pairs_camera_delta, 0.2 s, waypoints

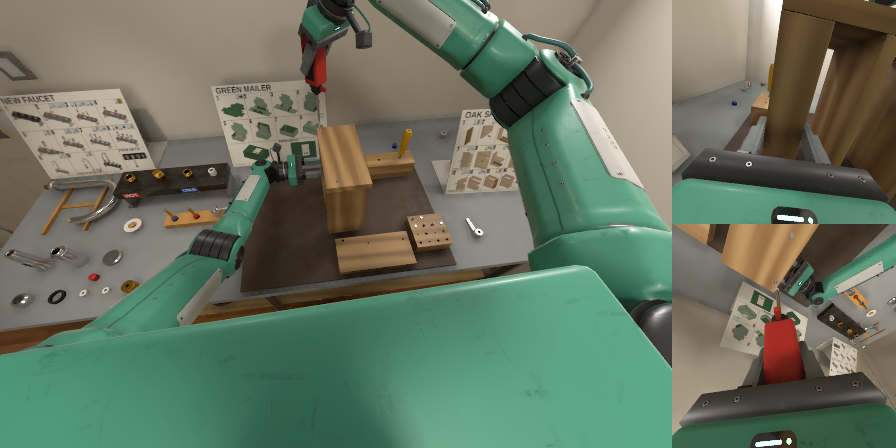R -57 -383 537, -40 22 89, -60 68 -43, 42. L -50 -206 809, 99 -12 7, 14 84 -52, 50. Base. Head -9 58. Camera 706, 0 -52 -85

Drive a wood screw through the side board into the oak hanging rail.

R: position x=+0 y=+1 z=+1 grip=-10 | L: position x=+0 y=+0 z=+1 rotation rx=-0.4 ry=+0.0 rz=-0.1 grip=-10 | base forward=+0 left=+0 turn_left=+0.0
